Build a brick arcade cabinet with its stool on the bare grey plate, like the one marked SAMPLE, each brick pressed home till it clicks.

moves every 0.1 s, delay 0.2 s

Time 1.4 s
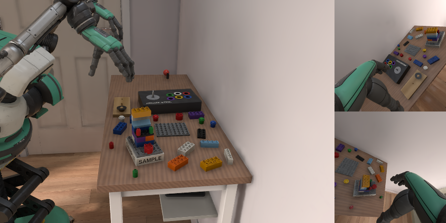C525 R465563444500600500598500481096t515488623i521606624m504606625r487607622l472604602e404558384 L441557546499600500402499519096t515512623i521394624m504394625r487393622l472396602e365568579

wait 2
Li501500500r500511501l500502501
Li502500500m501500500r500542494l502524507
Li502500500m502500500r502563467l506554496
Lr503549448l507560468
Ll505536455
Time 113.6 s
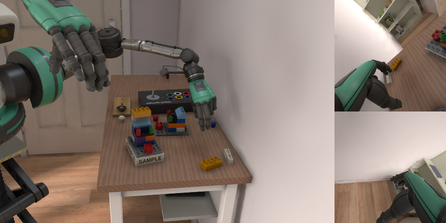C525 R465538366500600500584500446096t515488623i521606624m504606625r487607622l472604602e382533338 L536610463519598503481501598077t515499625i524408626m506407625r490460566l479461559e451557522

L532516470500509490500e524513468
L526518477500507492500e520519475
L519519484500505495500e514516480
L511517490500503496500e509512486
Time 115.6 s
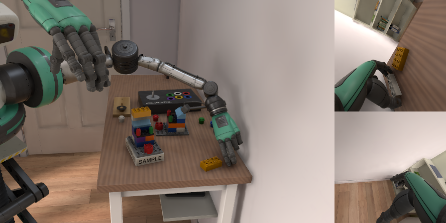C525 R465538366500600500584500446096t515488623i521606624m504606625r487607622l472604602e382533338 L557631445537593500499500600068t515497625i524412626m506416625r490460566l479461559e468565500

Li500503500m500505500
Lt500503500i500504500m501500500
Lm500499500
Li500504500
Lt500503500i500504500
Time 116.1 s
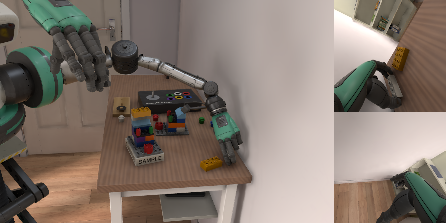C525 R465538366500600500584500446096t515488623i521606624m504606625r487607622l472604602e382533338 L557631445537593500499500600064t515497625i524416626m506420626r490460566l479461559e468565500

Li500504500
Lt500503500i500505500
Lt500503500i500505500
Li500505500
Lt500502500i500506500
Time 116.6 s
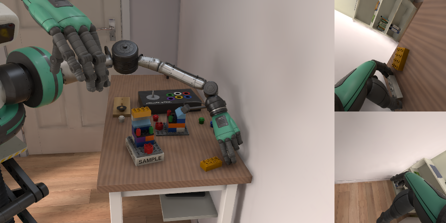C525 R465538366500600500584500446096t515488623i521606624m504606625r487607622l472604602e382533338 L557631445537593500499500600067t515502625i523422626m506419626r490460566l479461559e468565500

Lt500502500i500506500
Li500507500
Lt500502500i500507500
Lt501496501i500503499m500503499
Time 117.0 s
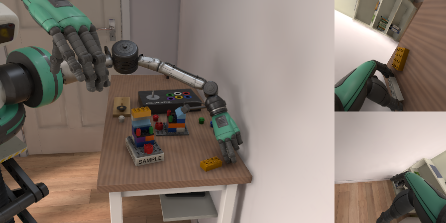C525 R465538366500600500584500446096t515488623i521606624m504606625r487607622l472604602e382533338 L557630445537593500499500600068t515506625i523427626m506419626r490460566l479461559e468565500

Lt501486502i500505498m500506498r500499498l500500498
L500500500t501477503i499508497m500509498r500500497
L499498500i499510497m500507498r500500497l501500497
L499496500i499514497m500505499r500500497
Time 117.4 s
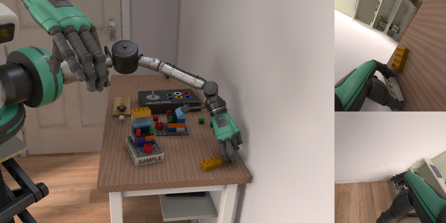C525 R465538366500600500584500446096t515488623i521606624m504606625r487607622l472604602e382533338 L557631445537593500499500600062t515503625i524428626m506424624r490460565l479461558e468565500

L498493502i498516497m500505499r500500497l501499498
L495493504t502484501i498515497r500500497l500500498
L492494508r500500497l500500498
L489495511
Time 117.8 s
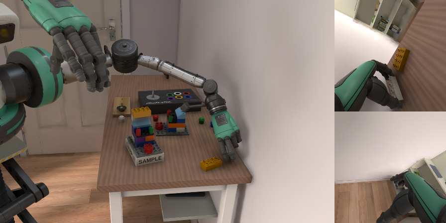C525 R465538366500600500584500446096t515488623i521606624m504606625r487607622l472604602e382533338 L557629446537593500499500600059t514501626i524428626m506427624r490460561l479460555e467564501

L488497513r500499497l500499498
L489498512
L492499509
L496500505r499499499l500499499
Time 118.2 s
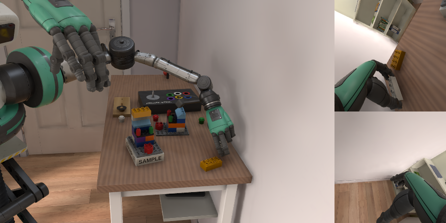C525 R465538366500600500584500446096t515488623i521606624m504606625r487607622l472604602e382533338 L552627450538593500499500600059t514501625i524428626m506427624r490459558l479460553e464563507

L498500502
hold
Lm500503500r500498499l500499499
hold
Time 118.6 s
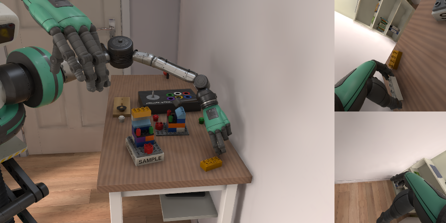C525 R465538366500600500584500446096t515488623i521606624m504606625r487607622l472604602e382533338 L551627452537593500499500600059t514501625i524428626m506427624r490458557l478459552e462563511

L500498500
L499493501
L496487504
L491482511500499500500
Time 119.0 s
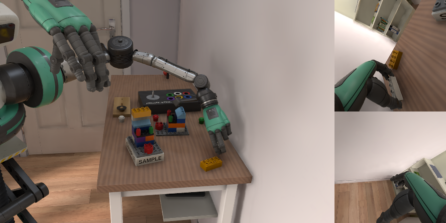C525 R465538366500600500584500446096t515488623i521606624m504606625r487607622l472604602e382533338 L551627452537593500499500600059t514501625i524428626m506427624r490457556l478458551e462563511

L486478519
L480477528500498500500
L475478534500497501500
L472479537500497501500
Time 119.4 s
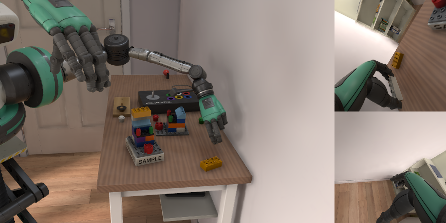C525 R465538366500600500584500446096t515488623i521606624m504606625r487607622l472604602e382533338 L546619458538593501498500600059t514501625i524428626m506427624r490457556l478458551e458562517

L471480537500497501500t503483502m500504499
L471481537500497501500
L472480537500497501500
L474482535501497501500
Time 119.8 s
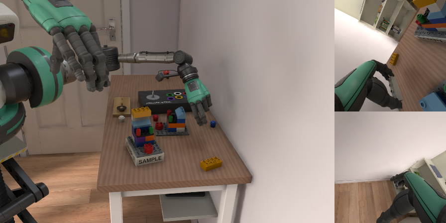C525 R465538366500600500584500446096t515488623i521606624m504606625r487607622l472604602e382533338 L534610474538593502494501600059t515501625i524428626m506427624r490457556l478458551e445575531

L476486532501497501500e484524505
L481493526
L487500519501498501500
L493505511
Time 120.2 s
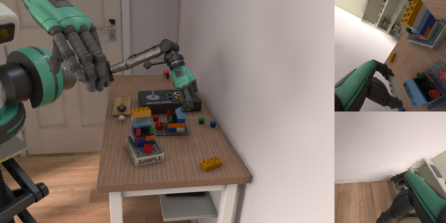C525 R465538366500600500584500446096t515488623i521606624m504606625r487607622l472604602e382533338 L524603488538593503489501599059t516502626i524428626m506427624r490457556l478458551e437592535

L497508505
hold
L499501500t501483501
hold
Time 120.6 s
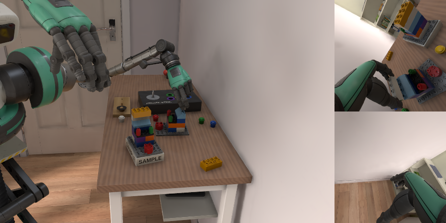C525 R465538366500600500584500446096t515488623i521606624m504606625r487607622l472604602e382533338 L521605492537593504488500599059t516502626i524428626m506427624r490457556l478458551e433597536

hold
L500503499499500499500
L501506498
L501506499499499499500
L501504500
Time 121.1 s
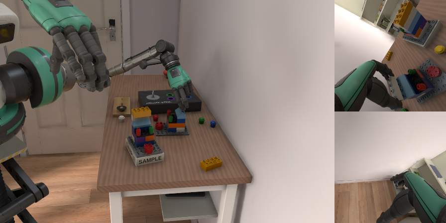C525 R465538366500600500584500446096t515488623i521606624m504606625r487607622l472604602e382533338 L521606492537593504488500599059t515501625i524428626m506427624r490457556l478458551e433597536

L500504500
L500504500
L499504500
L500506500
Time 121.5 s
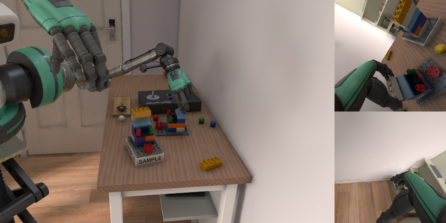C525 R465538366500600500584500446096t515488623i521606624m504606625r487607622l472604602e382533338 L522608491538592504487501599059t515501625i524428626m506427624r490457556l478458551e432599535

L500508500
L500509501
hold
hold
